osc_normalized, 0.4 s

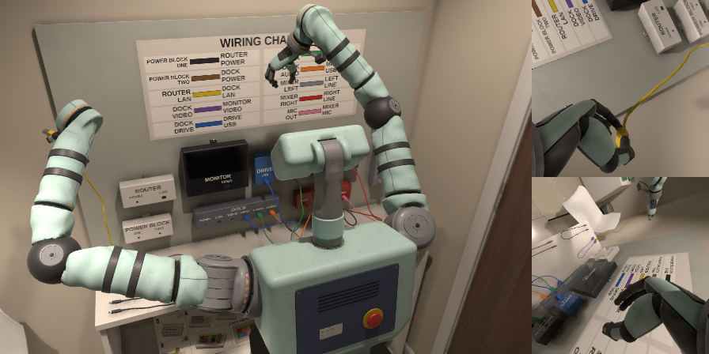R 525 -80 620, 45 -30 -84, 28 94 -19, 31, tips 13 17 105, 17 61 105, 4 61 105. L 515 536 538, 44 79 -43, -87 49 0, 4, tips 15 -27 91, 15 -50 93, 6 -38 53. Base. Camera -511 346 921, 82 -30 -48, -34 -94 1

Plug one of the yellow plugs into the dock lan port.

[0.002, -0.001, -0.001, 0.000, 0.000, 0.000, 0.24, 0.000, 0.000, 0.000, 0.000, 0.000, 0.000, 0.000, 0.000, 0.000, 0.001, -0.002, 0.072, 0.018, -0.007, -0.006, 1.00, 0.000, 0.000, 0.000, 0.000, 0.000, 0.000, 0.000, 0.000, 0.000, 0.000, 0.000, 0.000]
